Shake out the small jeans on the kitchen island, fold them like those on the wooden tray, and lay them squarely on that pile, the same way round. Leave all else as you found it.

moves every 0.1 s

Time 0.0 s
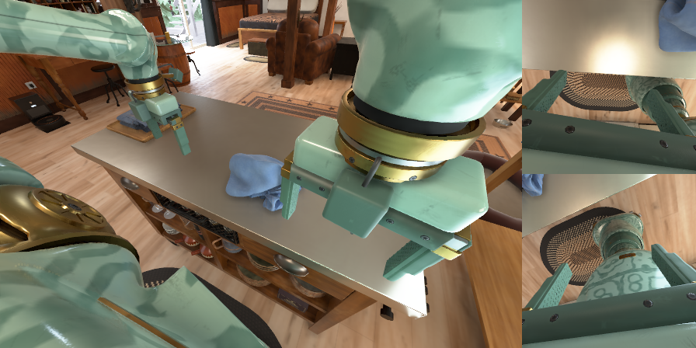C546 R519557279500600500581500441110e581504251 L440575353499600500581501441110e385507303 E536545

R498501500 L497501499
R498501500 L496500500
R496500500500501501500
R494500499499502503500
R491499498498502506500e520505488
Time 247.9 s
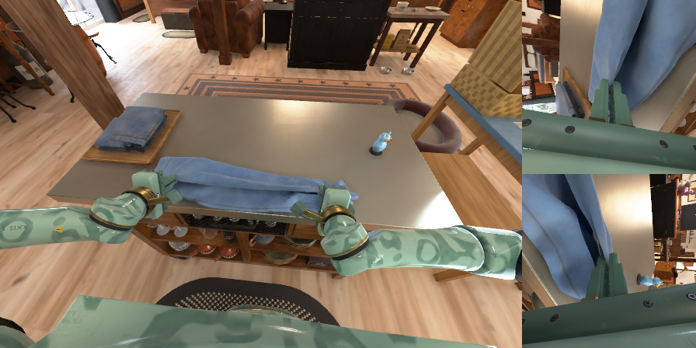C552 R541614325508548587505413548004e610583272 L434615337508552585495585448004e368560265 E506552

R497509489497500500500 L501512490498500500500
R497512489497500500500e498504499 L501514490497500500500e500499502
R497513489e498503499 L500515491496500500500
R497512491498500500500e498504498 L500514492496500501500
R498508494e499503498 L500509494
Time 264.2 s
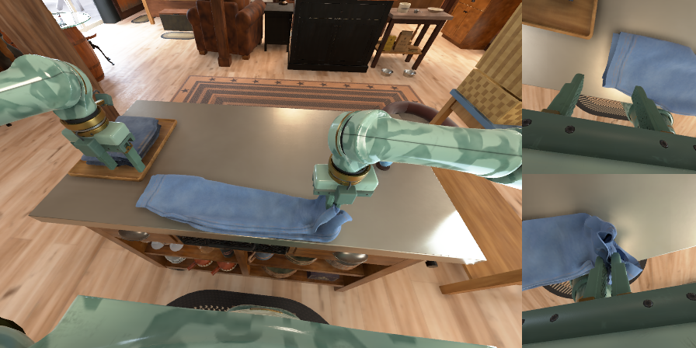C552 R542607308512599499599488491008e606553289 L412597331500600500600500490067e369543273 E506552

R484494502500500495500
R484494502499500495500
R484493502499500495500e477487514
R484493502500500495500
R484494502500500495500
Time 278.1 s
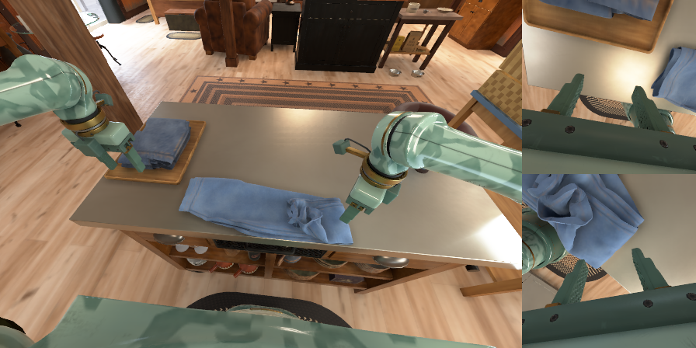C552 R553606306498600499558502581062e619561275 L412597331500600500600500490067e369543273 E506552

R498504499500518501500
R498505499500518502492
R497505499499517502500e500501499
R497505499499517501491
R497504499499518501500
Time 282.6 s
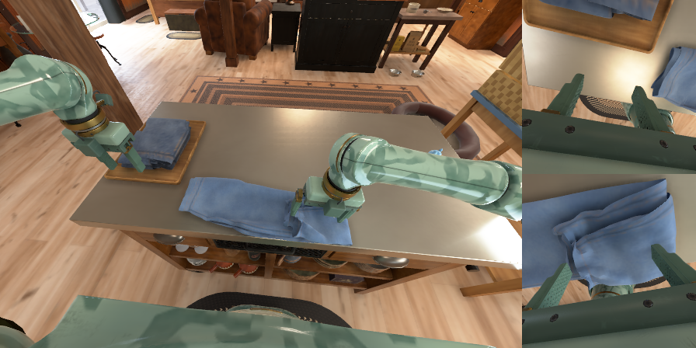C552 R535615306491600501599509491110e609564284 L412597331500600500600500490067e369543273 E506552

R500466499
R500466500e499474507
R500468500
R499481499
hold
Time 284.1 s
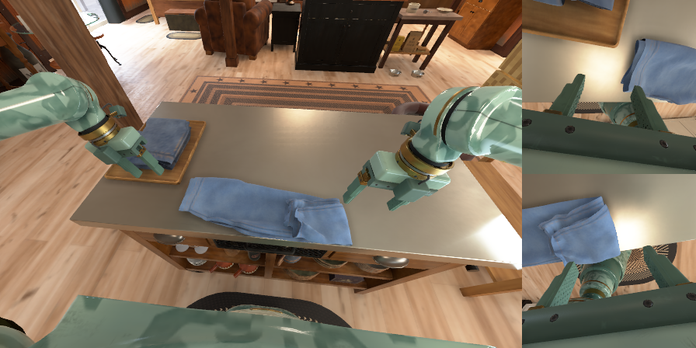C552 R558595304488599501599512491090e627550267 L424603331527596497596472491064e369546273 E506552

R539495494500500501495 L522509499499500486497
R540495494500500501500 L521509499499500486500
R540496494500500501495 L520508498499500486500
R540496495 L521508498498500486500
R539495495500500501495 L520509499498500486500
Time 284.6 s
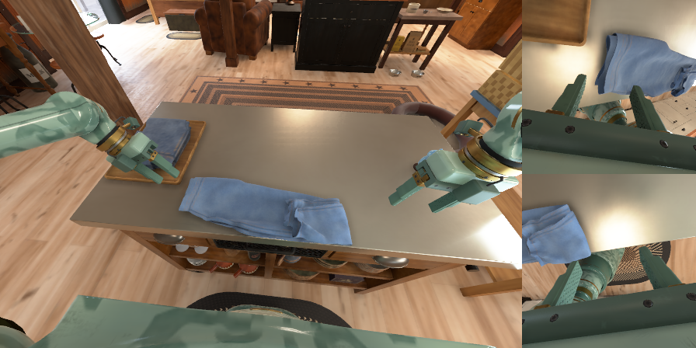C552 R581591301485599501599515491074e636547247 L437607330553585494584447492061e370549273 E506552

R536495496 L515512499499500488500
R534496496500500501496 L510515498499500491500
R533496495 L507517499499499492500
R533496495500500500495 L507517499500499492500
R534496496500500500500 L507517499500500492500
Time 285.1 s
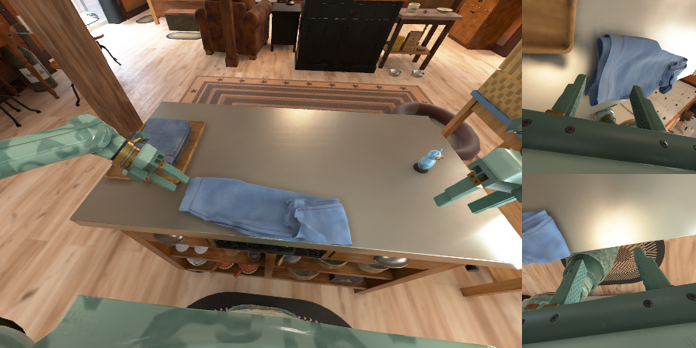C552 R597589299483599502598517491066e638543232 L441614330565576494575435493061e370554274 E506552

R531497496500500501500 L507515499499500493500
R520498497 L504510499499500495500
hold
hold
L500501500
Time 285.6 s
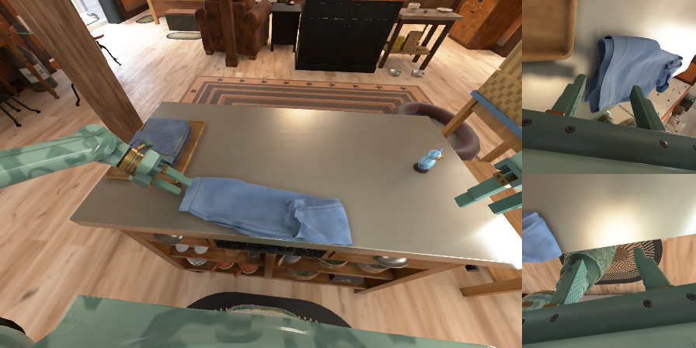C552 R606587298482598502598518491066e638542228 L443618330570571493570429493061e371557274 E506552

R500502500
hold
L501502501
L503504502
L504506504
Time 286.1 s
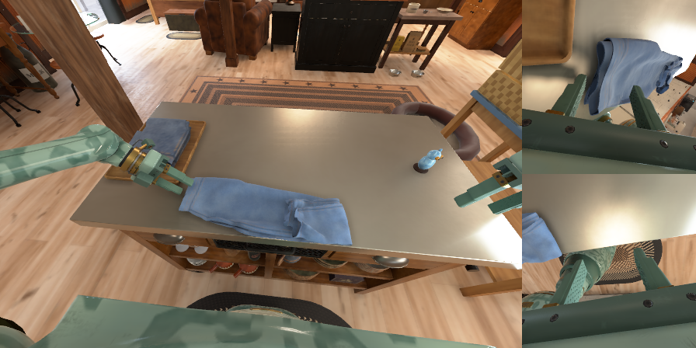C552 R606587298483598502598518491066e638542228 L444618330570571493570429493061e372557275 E506552

L505506504
L506506504
L505506504
L504505504
hold
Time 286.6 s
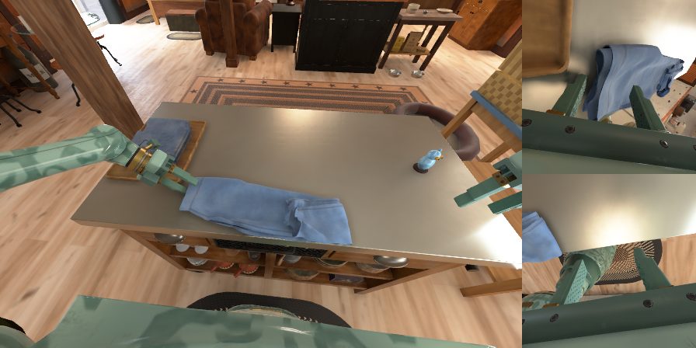C552 R606587298483598502598517491066e638542229 L446620333570571493571430494060e374559278 E506552

hold
hold
L506502501
L509501501
L511501500
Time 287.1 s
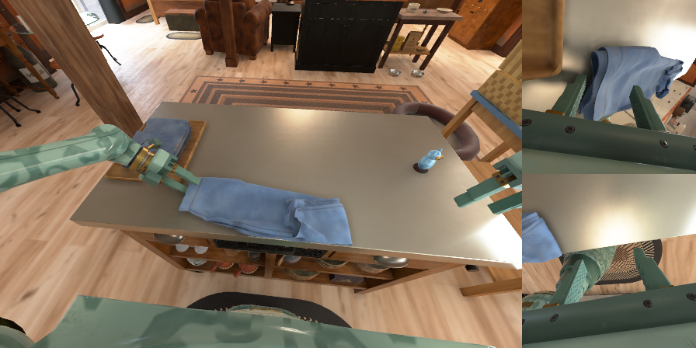C552 R606587298483598502598517491066e638542228 L448620332570571493571430494061e374559278 E506552

L510501498e501496503
L510501498
L511501498
L510501499
L509501499
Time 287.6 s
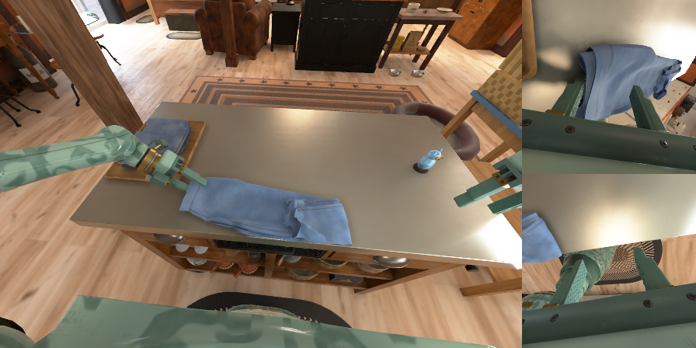C552 R606588298483598502598517491066e638542228 L452620332570571493571430493061e375559280 E506552

L510501499
L509501499
L506501499
hold
hold
hold
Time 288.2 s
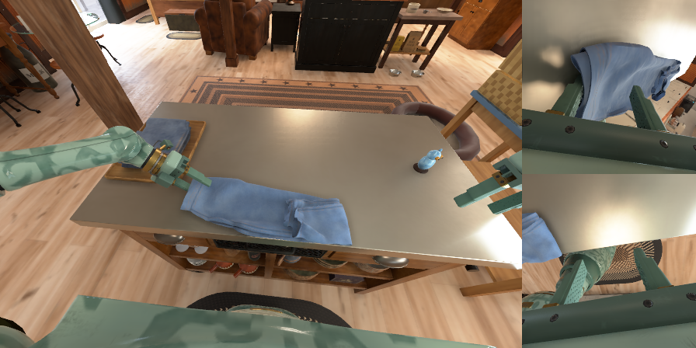C552 R606588298483598502598518491066e638542228 L456620331570571493571429493061e376559281 E506552

L500502500500500501491
L499503500500500502482
L498505500501500502500
L497505500501500502491
L497505500500500502500
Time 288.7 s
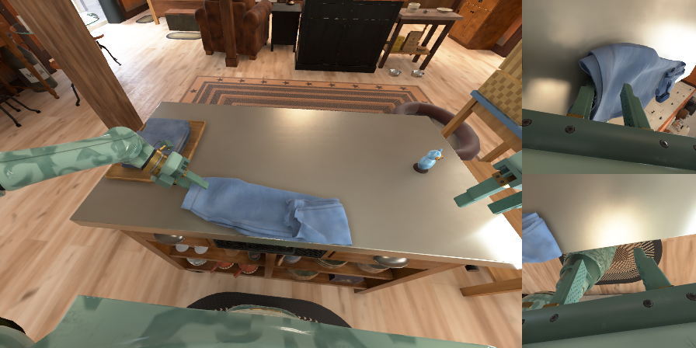C552 R606588298483598502598518491066e638542228 L455622332568573494573432493034e376559281 E506552

L497504500500500503492
L497504500
L497504500501500502491
L496505500500500502500
L496504500500500503492
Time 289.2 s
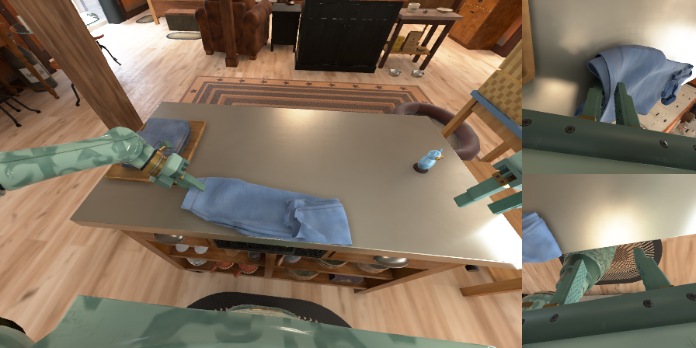C552 R606588298483598502598518491066e638542228 L453623332565576494575435493017e376559282 E506552

L497504500500500503500
L497504500501500503495
L497504500
L497503500500500502500
hold
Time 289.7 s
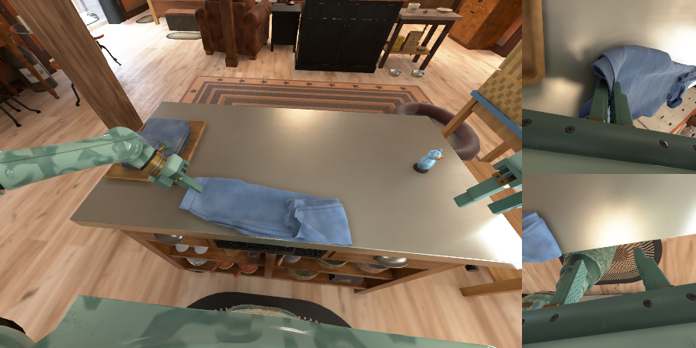C552 R606588298483598502598518491066e638542228 L452625332561579494578438493005e376559282 E506552

hold
hold
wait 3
L501491500501500503500
L503481499501500505500
L504475500501500507500
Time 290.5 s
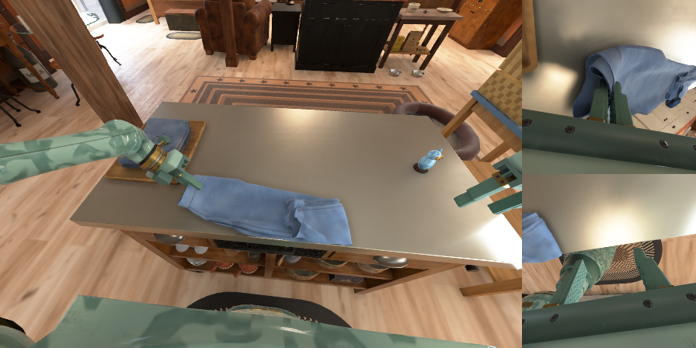C552 R606588298483598502598518491066e638542228 L453619332557582495581442492005e376556282 E506552

L504475499500500507500
L504475500500500506500
L504478500501500505500
L502485499501500504500
hold
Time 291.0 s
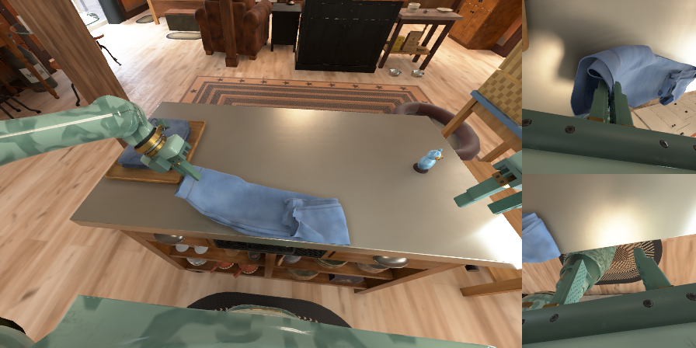C552 R606588298483598502598518491066e638542228 L454609332549587496586450492005e376551284 E506552

L500500500
hold
hold
hold
hold
L505493499500500504500
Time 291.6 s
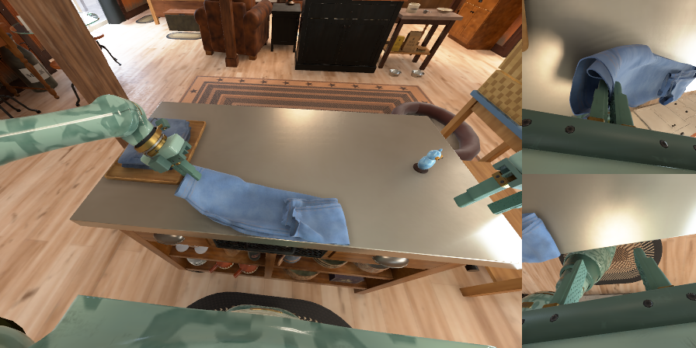C552 R606588298483598502598518491066e638542228 L454608332549587496587451492005e377551284 E506552

L510485498501500508500
L513481498501501511500
L512482498501501511500
L512481499501500511500
L512481498501500511500
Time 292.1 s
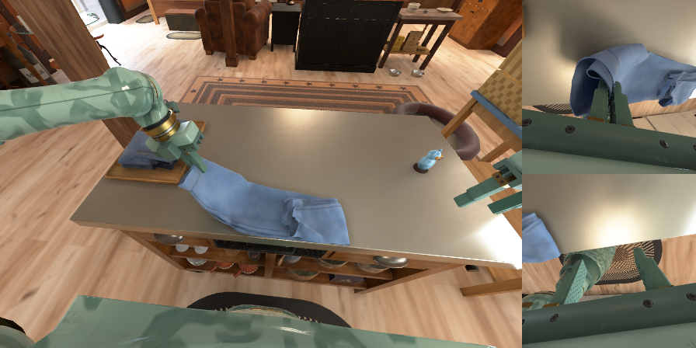C552 R606588298483598502598517491066e638542228 L461598331532595497594468491005e383544292 E506552

L513484498501500512500e520475519
L513487498501500513500
L514489499502500514500
L514489498502500514500
L514489498501500513500
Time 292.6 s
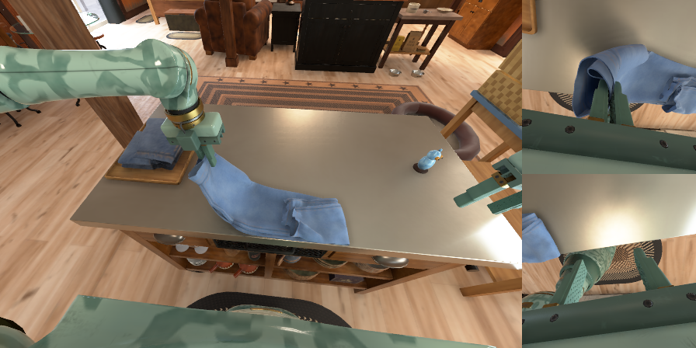C552 R606588298483598502598517491066e638542228 L468591330509600499599491491005e395533303 E506552

L512489498501500513500
L508493499
L503498499501500503500
hold
hold
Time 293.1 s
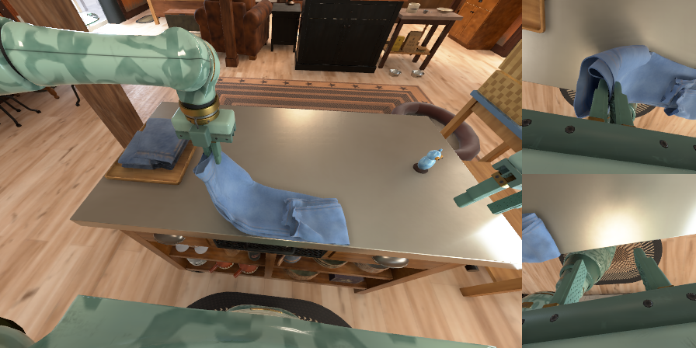C552 R606588298483598502598517491066e638542228 L471589330500600500600500491005e404527307 E506552

hold
hold
hold
B500496500
B500489500
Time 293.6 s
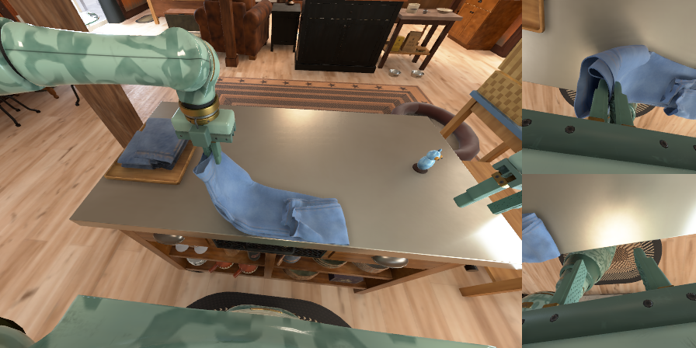C552 R606587298483598502598517491066e638542228 L472589330500600500600500491005e404527307 E506552

B500479500
B500470500
L502500500500500501500 B500462500
B500457501
B500453501
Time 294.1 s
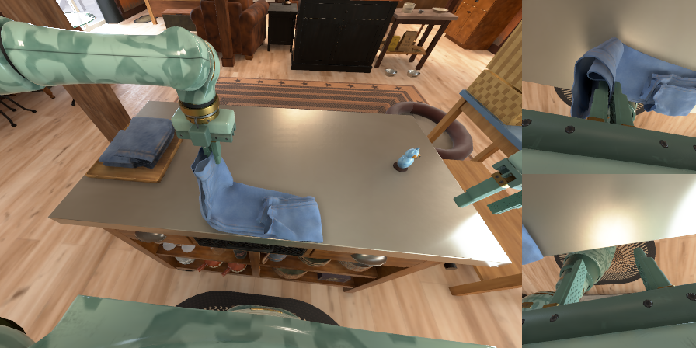C552 R606588298483598502598517491066e636542228 L471588330500600500600500491005e402527307 E506552

L500501499 B500449500
B500448500
B500449500
B500451501
B500456500
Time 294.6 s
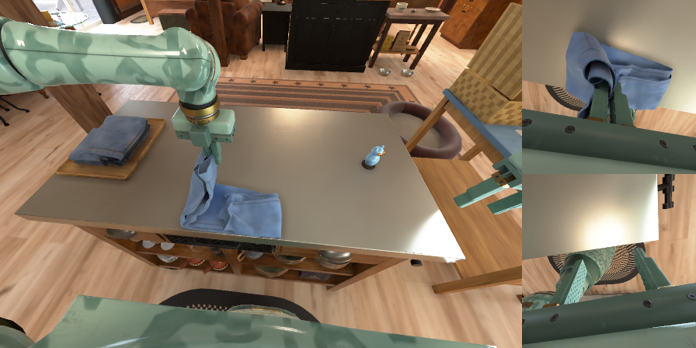C552 R605588298482598502598518491066e636542228 L471588330499600500600501491005e401527307 E506552

B500461500
B500468500
B500476500
B500486500
hold
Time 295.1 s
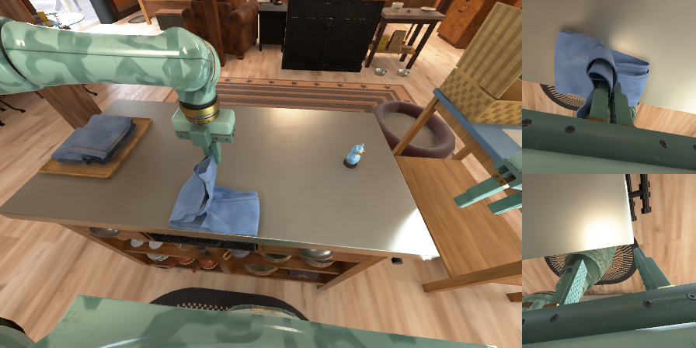C552 R605588298482598502598518491066e637542228 L471588330499600500600501491005e403527307 E506552

hold
hold
hold
hold
hold
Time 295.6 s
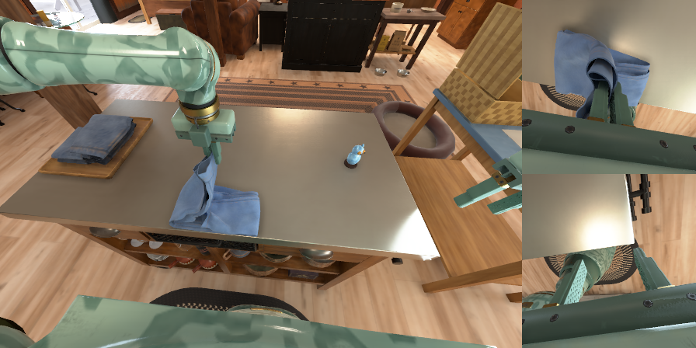C552 R606588298483598502598518491066e638542228 L471588330500600500600501491005e404527307 E506552

hold
hold
hold
L506506499501500506500
L512511499501500511500
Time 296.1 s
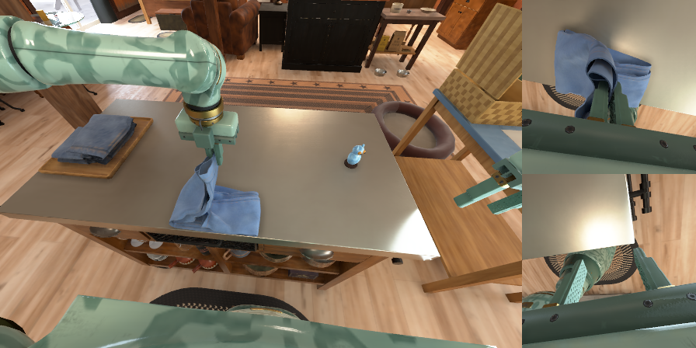C552 R606588298483598502598517491066e639542228 L473590330494600501599506491005e406527308 E506552

L516513500501500513500
L517513499502500513500
L515513499502500514500
L514513498502500513500
L514515498501500513500
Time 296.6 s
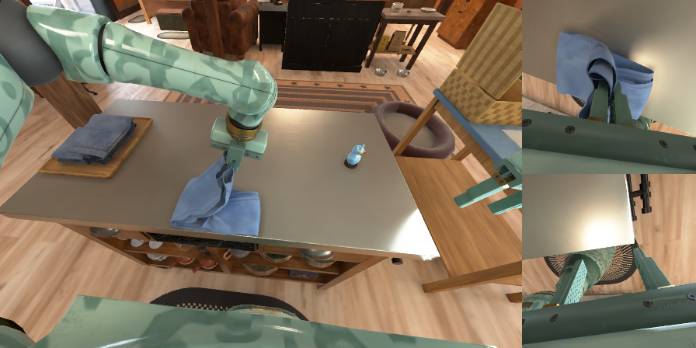C552 R606588298483598502598517491066e638542228 L481597330471596503595530491005e428523314 E506552

L512517499501501513500
L511518499502501513500
L511519498502500513500
L511519498502500514500
L511519499502500514500
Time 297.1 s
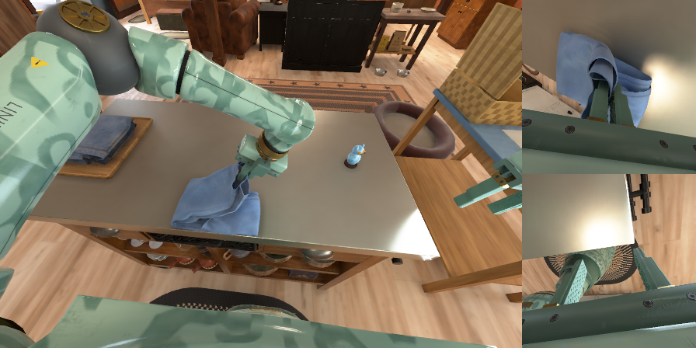C552 R606588298483598502598517491066e638542228 L487606329448585505585552492005e451527315 E506552

L509518499501500512500
L506518499501500511500
L505519499502501511500e526521495
L505519499502501511500e523526495
L506519499501500511500e522527493
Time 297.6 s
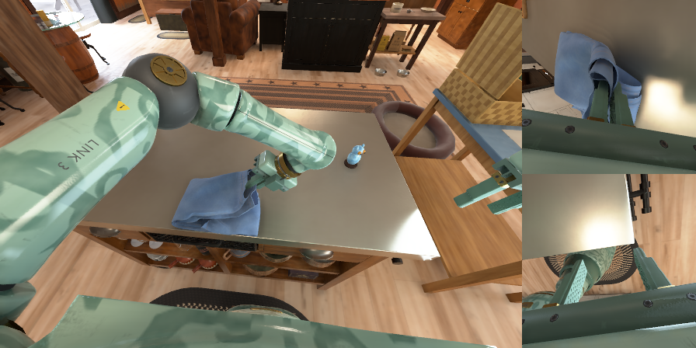C552 R606588298483598502598517491066e638542228 L490614329433574506573568493005e467538312 E506552

L505517499501500510500e520525492
L503512499
L501505500501501502500
hold
hold
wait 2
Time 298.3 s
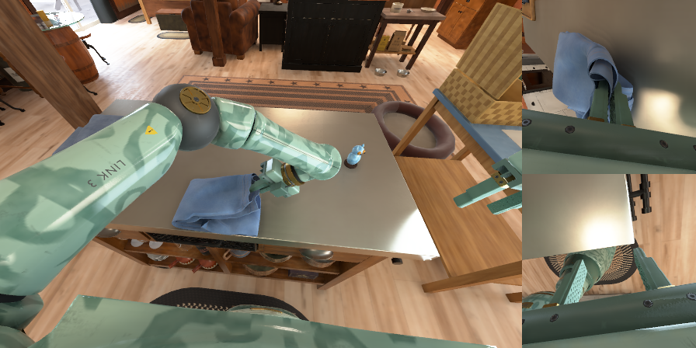C552 R606588298483598502598518491066e638542228 L492619329426567507567574493005e473546310 E506552

hold
hold
L500500499
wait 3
L499501500500500500510
L500501500500500500509
